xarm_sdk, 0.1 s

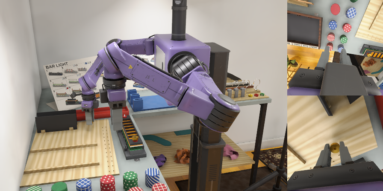R 464 -133 884, 1 0 -100, -27 -96 0, 27. L 350 421 1132, 0 0 -100, 10 -99 0, 32. Base. Camera 378 1251 1540, -13 -93 -36, -99 14 -1
right.set_servo_cartesian([464.3, -133.3, 883.6, -179.9, -0.5, -15.9])
right.set_gripper_position(240)
left.set_servo_cartesian([349.8, 420.6, 1132.2, 179.8, 0.0, 6.0])
left.set_gripper_position(289)
base.move(0.0, 0.0, 0.0)

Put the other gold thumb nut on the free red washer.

right.set_servo_cartesian([419.9, -129.4, 906.9, -180.2, 0.0, 1.5])
right.set_gripper_position(1)
left.set_servo_cartesian([349.6, 420.5, 1132.4, 179.8, 0.0, 6.0])
